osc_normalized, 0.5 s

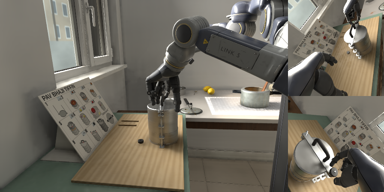R 434 -78 190, 3 1 -100, 91 41 3, 10, tips -1 28 125, 30 63 125, 7 44 73, -10 41 65, -22 40 58. L 401 234 247, 0 0 -100, -71 70 0, 84, tips 15 3 124, 23 -96 125, 7 -97 126, -10 -40 66, -21 -39 60. Base. Camera 354 830 429, 18 -95 -25, -98 -18 -5

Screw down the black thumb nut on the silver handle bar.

[0.000, 0.000, 0.000, 0.000, 0.000, 0.000, 1.00, 0.087, 0.051, 0.002, -0.046, -0.073, -0.020, 0.000, 0.000, 0.000, 0.000, 0.000, 0.000, 0.000, 0.000, 0.000, 0.000, 0.000, 0.000, 0.000, 0.000, 0.000, -0.75, 0.000, 0.000, 0.000, 0.000, 0.000, 0.000, 0.000, 0.000, 0.000, 0.000, 0.000, 0.000, 0.000, 0.000, 0.000, 0.000, 0.000, 0.000]
